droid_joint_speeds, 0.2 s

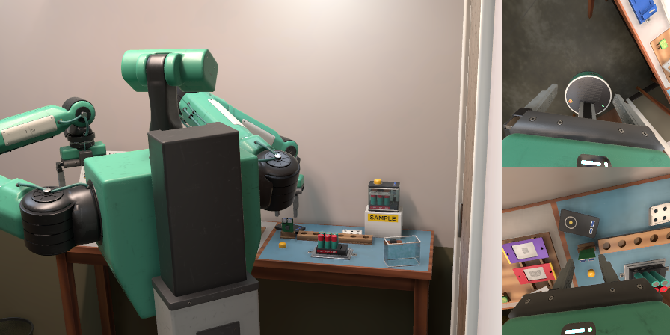R joints 113 -12 125 106 76 54 136, 513 -497 85, 4 -4 -100, -64 -77 0, 48. L joints 103 36 -82 117 -74 99 -97, 463 108 280, 0 0 -100, 0 -100 0, 110. Torso joints 528. Camera -1248 378 806, 88 -38 -28, -41 -91 -5

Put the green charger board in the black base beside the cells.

[-0.01, 0.02, 0.00, -0.01, 0.01, -0.01, -0.02, 0.56, 0.00, 0.00, 0.00, 0.00, 0.00, 0.00, 0.00, 0.00, 0.000]
